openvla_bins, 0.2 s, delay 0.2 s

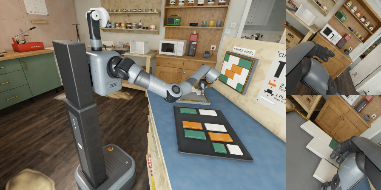R 465 -32 1127, 0 83 56, 14 -55 82, 58, tips 17 9 124, 27 83 125, 6 83 125, -13 41 62. L -197 -399 1362, 98 14 10, 2 51 -86, 96, tips 17 13 122, 29 -106 123, 6 -107 125, -18 -107 121. Base. Camera 509, 2 -89 -45

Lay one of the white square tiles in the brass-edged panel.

128 126 131 128 128 128 153 128 128 128 128 128 128 128 128 128 128 128 128 128 128 128 128 128 128 255 128 128 128 128 128 128 128 128 128 128 128 128 128 128 128
